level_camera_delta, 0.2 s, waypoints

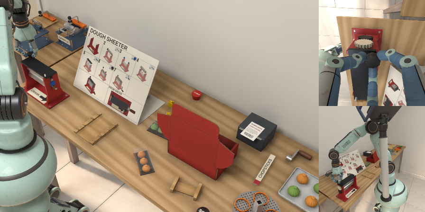R -592 1045 1462, -1 100 -1, 93 1 38, 22, tips 0 -19 146, 19 8 146, -14 11 146. Base. Camera 2076, 0 69 73, 100 0 0

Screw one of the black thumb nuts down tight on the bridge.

R499499502500536500485t500521488i471491484m519479484 B500500500
